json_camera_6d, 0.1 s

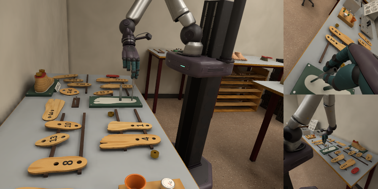R -36 -87 898, -3 94 34, 23 34 -91, 3, tips 15 36 125, 24 53 126, 6 55 125, -11 42 57, -22 41 52. Base. Camera 378, 10 -93 -35
{"arm": {"position": [-0.036, -0.087, 0.898], "rotation": [0.973, -0.046, 0.224, 0.227, 0.338, -0.913], "gripper": 0.003, "thumb": [0.015, 0.036, 0.125], "index": [0.024, 0.053, 0.126], "middle": [0.006, 0.055, 0.125], "ring": [-0.011, 0.042, 0.057], "little": [-0.022, 0.041, 0.052]}, "base": [0.000, 0.000, 0.000]}

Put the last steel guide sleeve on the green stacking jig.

{"arm": {"position": [-0.037, -0.077, 0.902], "rotation": [0.973, -0.046, 0.224, 0.226, 0.338, -0.914], "gripper": 0.000, "thumb": [0.017, 0.043, 0.122], "index": [0.023, 0.049, 0.125], "middle": [0.006, 0.052, 0.124], "ring": [-0.011, 0.042, 0.057], "little": [-0.022, 0.041, 0.052]}, "base": [0.000, 0.000, 0.000]}
